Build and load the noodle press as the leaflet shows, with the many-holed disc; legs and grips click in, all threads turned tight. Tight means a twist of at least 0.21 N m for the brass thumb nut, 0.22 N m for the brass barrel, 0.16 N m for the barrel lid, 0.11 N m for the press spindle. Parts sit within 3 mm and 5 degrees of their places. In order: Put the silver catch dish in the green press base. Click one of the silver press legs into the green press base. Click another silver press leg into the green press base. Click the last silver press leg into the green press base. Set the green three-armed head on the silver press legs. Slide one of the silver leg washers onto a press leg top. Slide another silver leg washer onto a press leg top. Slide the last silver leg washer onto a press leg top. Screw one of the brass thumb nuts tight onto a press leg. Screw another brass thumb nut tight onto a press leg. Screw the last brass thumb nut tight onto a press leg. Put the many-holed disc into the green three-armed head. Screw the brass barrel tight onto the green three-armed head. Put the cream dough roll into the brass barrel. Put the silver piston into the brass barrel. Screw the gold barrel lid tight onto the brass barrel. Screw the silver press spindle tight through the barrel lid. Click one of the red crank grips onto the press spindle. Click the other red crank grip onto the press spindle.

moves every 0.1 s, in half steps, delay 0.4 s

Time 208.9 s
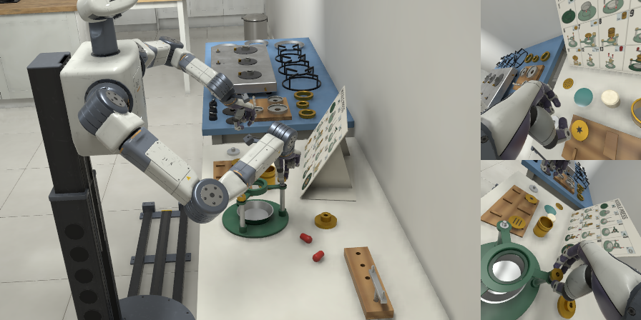C527 R519722643501600500520500598019t514527624i525562626m506560625r490543556l478542551e466688557 L489717728500600500434500425012t517472607i517434608m507456574r490460566l479461559e418654772

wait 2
Rt504515496
hold
R498500500
Rt502508499i499495499m500497499
Rt499500500i500499500m500499500
Rt500498500i500502500m500502500
Rt500496500i500504500m500504500
R508500497t501495500i500509500m500509500r500499502l500499501
R529498491i499507500m500509500r500497503l501497503
R536498500t501501500i499504499m501505500r500498506l500499504
R524500525r500499504l500499503
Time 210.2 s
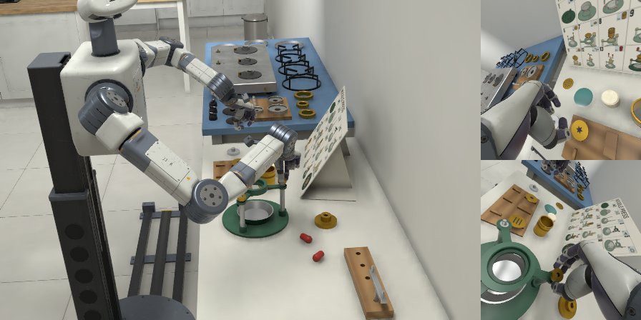C527 R519722643501600500520500598022t513525624i525563626m506562625r490543556l478542551e465689557 L489717728500600500434500425012t517472607i517434608m507456574r490460566l479461559e418654772

R497500528i500499500r500500503l500499506
R469498509500500500500r500500502
R454500499r500500502
R452500515t505501500r500500502
R453500507t508505500r500500502
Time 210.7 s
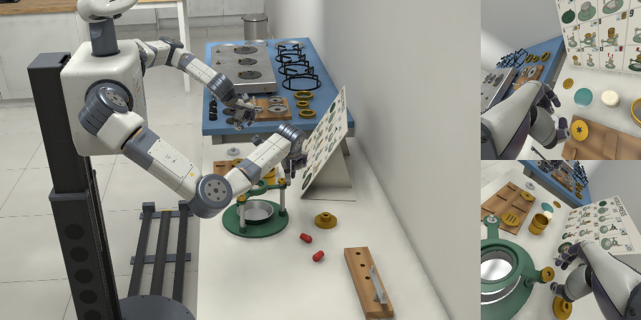C527 R524723644500600500520500598032t514523624i524570625m506570625r490540561l478540554e468687561 L489717728500600500434500425012t517472607i517434608m507456574r490460566l479461559e418654772

R459500470t508508500r500500502
R489502451t503505500r500500502
R529500471t499501500
R556500488t498499500
R567502479m499494499
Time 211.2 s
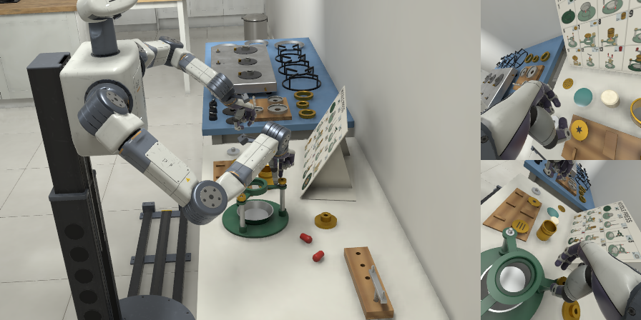C527 R513722645501600500520500598032t515523624i524569626m507570625r490540564l478539559e464690558 L489717728500600500434500425012t517472607i517434608m507456574r490460566l479461559e418654772

R553502495m499492498
R528500537i498493498m499497499
R495500552i499495499m499500500
R469498523i500499500
R455500505m500501500
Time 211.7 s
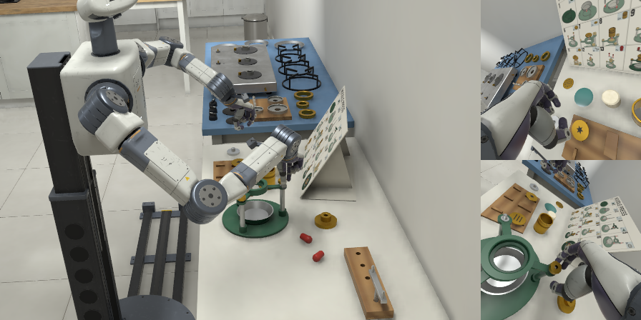C527 R522722639500600500520500598034t515525624i525576627m507570626r490540566l478539559e465688555 L489717729500600500434500425012t517472607i517434608m507456574r490460566l479461559e418654772

R452500517i500501500
R455500507t506505500
R461500470t506509499
R487502450t502505499
R527500471t500501500
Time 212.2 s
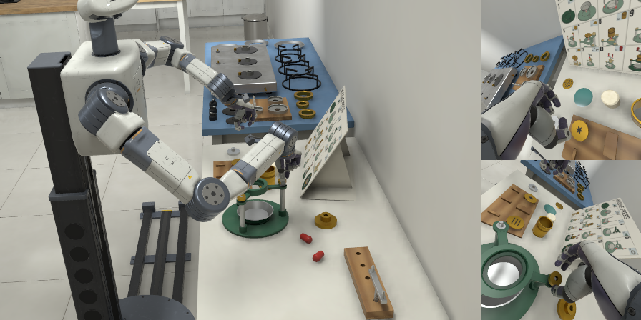C527 R518723645500600499520500598035t511519625i524569626m506569625r490540566l478539559e466689559 L489717728500600500434500425012t517472607i517434608m507456574r490460566l479461559e419654772

R556500486t498499500
R567502479m500494499
R553502495t499499500m500492499
R530502537i498492499
R497500552m499500500
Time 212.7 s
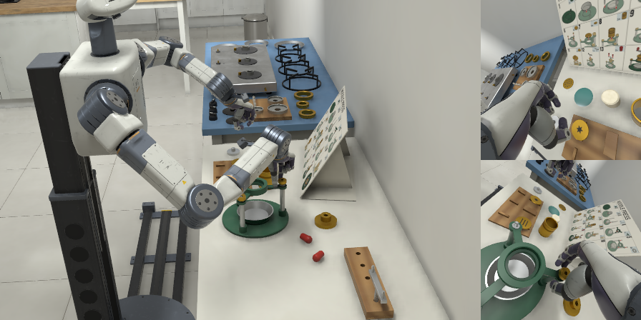C527 R515722640500600500519500598032t516526624i524569625m507575626r490540566l478539559e463690554 L489716728500600500434500425012t517472607i517434608m507456574r490460566l479461559e418654772

R469498525i500499500m500501500
R455500507
R452502517t505502500
R453500507t507505500
R459498468t506509499
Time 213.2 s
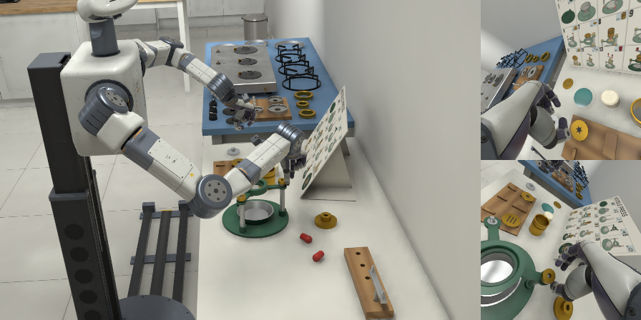C527 R523723645500600500520500598030t513523624i523569625m506568625r490540566l478539559e468687561 L489717728499600500434500425012t517472607i517434608m507456574r490460566l479461559e419654772

R487500450
R529502471t499501500
R558502488
R569502479t499499500
R553502495m498492498
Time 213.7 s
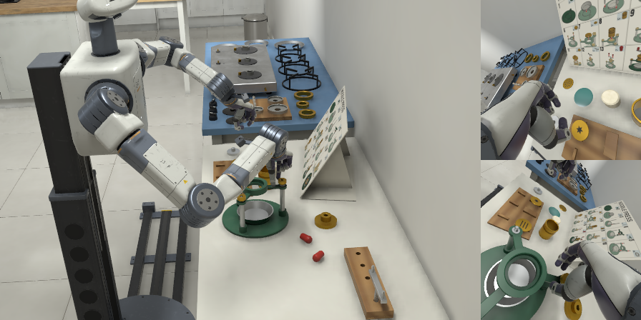C527 R512723642501600499520500598029t516525624i524569625m507569625r490540566l478539559e463691555 L489717729500600500434500425012t517472607i517434608m507456574r490460566l479461559e418654772

R528502537i498493499m499497499
R495500552i499495499m499500500
R469498523i500499500m500501500
R455500507
R452500519i500501500
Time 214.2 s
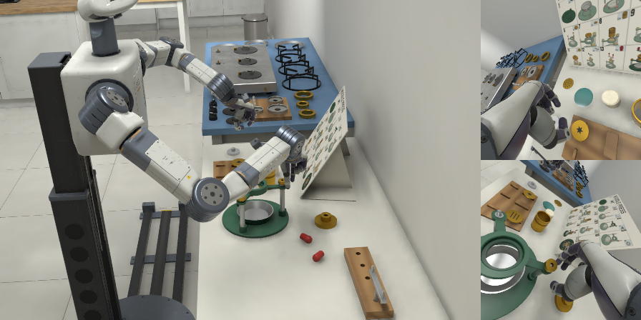C527 R524723640500600500520500598030t515525624i524571626m506568625r490540566l478539559e466688557 L489717728499600500434500425012t517472607i517434608m507456574r490460566l479461559e418654772

R453500507t507505500
R459500468t506509500
R471502449t502505500
R487500467t499501500
Rt499499500
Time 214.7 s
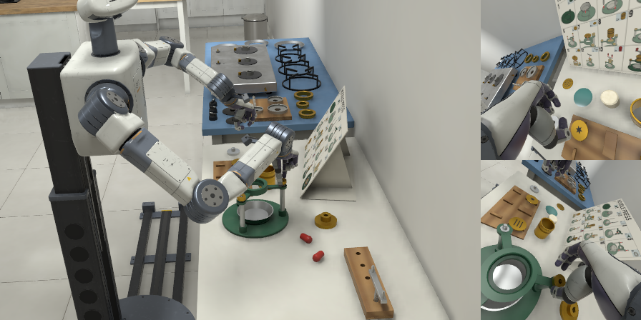C527 R516723646500600500520500598036t513518625i524569625m506569625r490540566l478539559e465690559 L489716728500600500434500425012t517472607i517434608m507456574r490460566l479461559e419654772

hold
hold
Rm500499500
R506500501
R528500503
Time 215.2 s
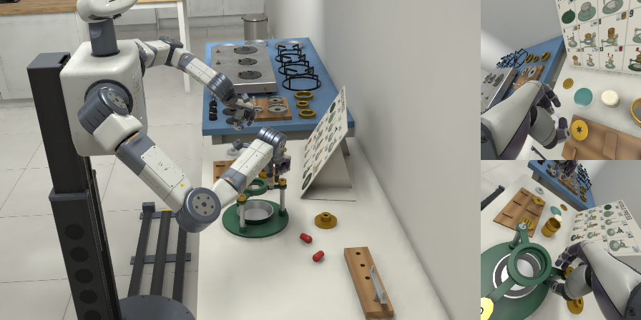C527 R511723639500600500520500598030t516525624i524569625m506570625r490540566l478539559e461691551 L489717728500600500434500425012t517472607i517434608m507456574r490460566l479461559e418654772

R552500503
R570502487
R567504477
R541502510m500496499
R511500551i499493499m500499500
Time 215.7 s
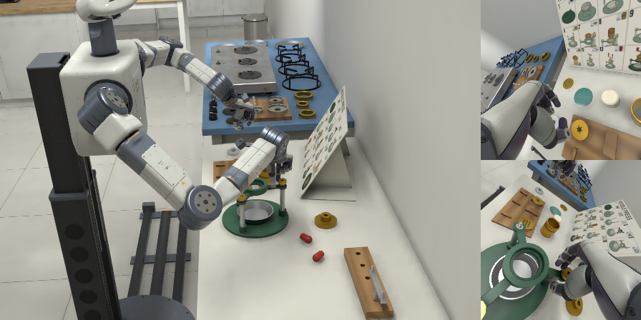C527 R513723640500600500519500598031t516525624i524569625m508572626r490540566l478539559e462691553 L489716728500600500434500425012t517472607i517434608m507456574r490460566l479461559e418654772

R479500544i500498500
R461500512m500501500e490506483
R453502509
R450500517
R453500489t508507500
